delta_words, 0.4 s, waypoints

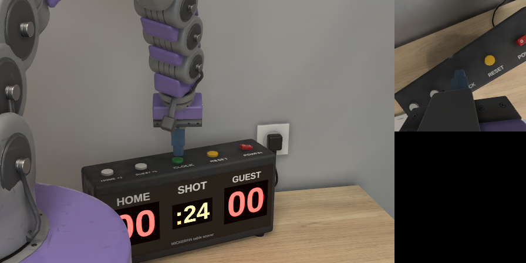R -41 456 1172, -1 94 34, 100 0 2, 0. Camera 679, 0 34 94, 100 0 0

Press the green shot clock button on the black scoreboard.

R right 2 up 58 near 46 tipnear 4 open 1
